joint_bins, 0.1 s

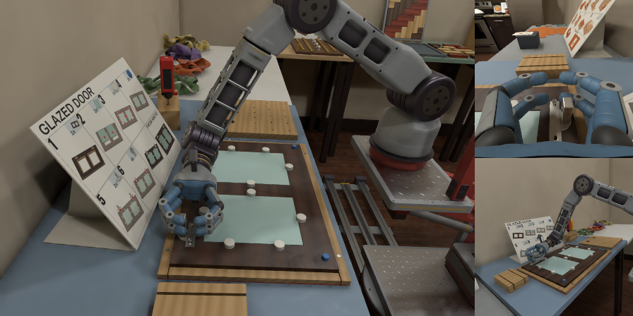R joints -14 55 96 95 71 -60, 865 388 888, 0 97 -24, 100 0 0, 15, tips 18 -16 131, 18 16 131, -18 16 131, -18 -16 130. Torso joints 367. Base. Camera 800 875 1356, -3 -85 -53, -100 0 5

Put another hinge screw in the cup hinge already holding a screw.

128 121 131 127 126 133 36 128 128 128 128 128 128 128 128 128 128 127 128 128 128 128 128
